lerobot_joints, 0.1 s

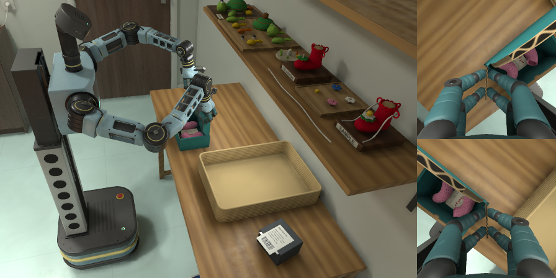R joints 75 28 -58 81 -110 96 -85, 588 -124 193, 20 16 -97, 64 -77 0, 0, tips 19 -7 131, 19 7 131, -19 8 131, -19 -6 130. L joints 106 32 -104 80 -78 73 -84, 588 126 193, 20 -16 -97, -64 -77 0, 0, tips 18 7 131, 19 -7 130, -19 -8 131, -19 6 131. Torso joints 646. Base. Camera 211 -1249 1070, 25 72 -64, 96 -28 7
{"right_j1.pos": 75.1, "right_j2.pos": 28.2, "right_j3.pos": -57.9, "right_j4.pos": 80.7, "right_j5.pos": -110.0, "right_j6.pos": 96.4, "right_j7.pos": -85.2, "right_grip.pos": 0, "right_thumb_x.pos": 18.5, "right_thumb_y.pos": -6.6, "right_thumb_z.pos": 130.8, "right_index_x.pos": 18.6, "right_index_y.pos": 7.2, "right_index_z.pos": 130.6, "right_middle_x.pos": -18.6, "right_middle_y.pos": 7.8, "right_middle_z.pos": 130.8, "right_ring_x.pos": -18.6, "right_ring_y.pos": -6.1, "right_ring_z.pos": 130.3, "left_j1.pos": 106.0, "left_j2.pos": 32.4, "left_j3.pos": -104.0, "left_j4.pos": 80.1, "left_j5.pos": -77.7, "left_j6.pos": 72.5, "left_j7.pos": -83.6, "left_grip.pos": 0, "left_thumb_x.pos": 18.5, "left_thumb_y.pos": 7.1, "left_thumb_z.pos": 130.6, "left_index_x.pos": 18.6, "left_index_y.pos": -6.8, "left_index_z.pos": 130.4, "left_middle_x.pos": -18.6, "left_middle_y.pos": -7.6, "left_middle_z.pos": 131.1, "left_ring_x.pos": -18.6, "left_ring_y.pos": 6.2, "left_ring_z.pos": 130.5, "t1.pos": 646.1, "forward.pos": 0.0, "left.pos": 0.0, "turn_left.pos": 0.0}

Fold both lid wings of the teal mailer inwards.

{"right_j1.pos": 73.9, "right_j2.pos": 28.5, "right_j3.pos": -58.3, "right_j4.pos": 86.2, "right_j5.pos": -114.3, "right_j6.pos": 96.8, "right_j7.pos": -68.9, "right_grip.pos": 0, "right_thumb_x.pos": 18.6, "right_thumb_y.pos": 3.4, "right_thumb_z.pos": 126.7, "right_index_x.pos": 18.6, "right_index_y.pos": -8.0, "right_index_z.pos": 123.2, "right_middle_x.pos": -18.6, "right_middle_y.pos": -8.0, "right_middle_z.pos": 123.1, "right_ring_x.pos": -18.6, "right_ring_y.pos": 7.5, "right_ring_z.pos": 123.8, "left_j1.pos": 109.0, "left_j2.pos": 32.7, "left_j3.pos": -107.3, "left_j4.pos": 86.5, "left_j5.pos": -81.6, "left_j6.pos": 69.7, "left_j7.pos": -64.9, "left_grip.pos": 0, "left_thumb_x.pos": 18.6, "left_thumb_y.pos": -2.7, "left_thumb_z.pos": 126.0, "left_index_x.pos": 18.6, "left_index_y.pos": 7.5, "left_index_z.pos": 122.9, "left_middle_x.pos": -18.6, "left_middle_y.pos": 8.8, "left_middle_z.pos": 122.6, "left_ring_x.pos": -18.6, "left_ring_y.pos": -7.3, "left_ring_z.pos": 122.9, "t1.pos": 646.7, "forward.pos": 0.0, "left.pos": 0.0, "turn_left.pos": 0.0}
